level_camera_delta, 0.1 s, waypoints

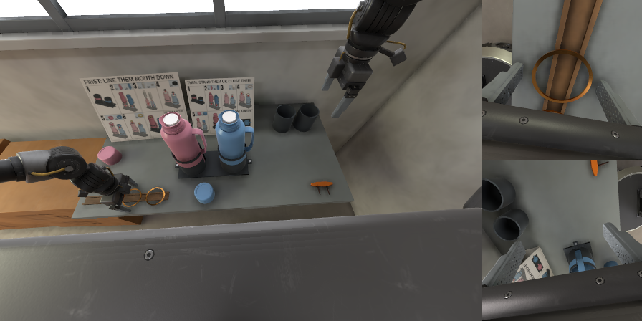R 274 331 402, 0 100 0, -1 0 -100, 110. L -471 676 204, 0 100 0, -6 0 100, 102. Base. Camera 693, 0 87 49, 100 0 0

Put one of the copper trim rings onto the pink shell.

R500501501500500502500 L500500500500500500460 B500500500
